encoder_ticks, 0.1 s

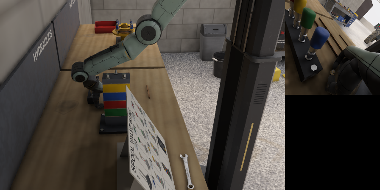R joints 11 29 34 -22 -94 147, 490 -172 -3, 0 0 -100, -89 -46 0, 11, tips 22 35 129, 23 77 130, 8 52 89, -13 48 80. Torso joints 833. Base. Camera 516 997 733, -15 -85 -50, -98 17 1
2171,2381,2438,1798,980,3715,11,22,35,129,23,77,130,8,52,89,-13,48,80,833,0,0,2048

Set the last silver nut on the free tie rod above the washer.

2171,2386,2424,1799,989,3717,10,22,36,129,24,77,131,8,52,89,-13,48,80,833,0,0,2048
